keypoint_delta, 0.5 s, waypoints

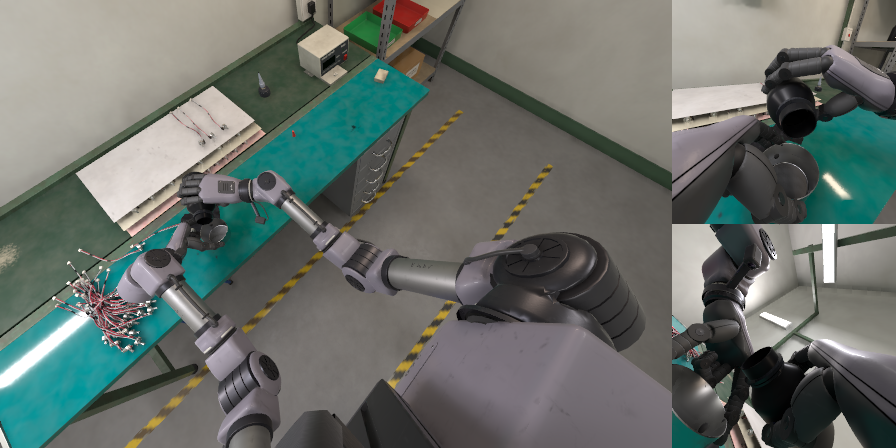R -386 596 299, -83 55 9, -56 -80 -23, 58, tips 15 9 124, 24 81 125, 5 83 125, -14 83 122, -36 83 110. L -360 667 229, 53 78 33, 53 0 -85, 69, tips 15 -8 124, 25 -95 126, 5 -89 125, -12 -43 56, -28 -40 50. Base. Camera 740, 0 93 36, 100 0 0

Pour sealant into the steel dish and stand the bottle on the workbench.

R503502489484473521505497517t501524497i499489499m500492499r500496499l500500500 L500500500491499514508499488t501479498i501504500m499515498r500500500l500500500 B500500500
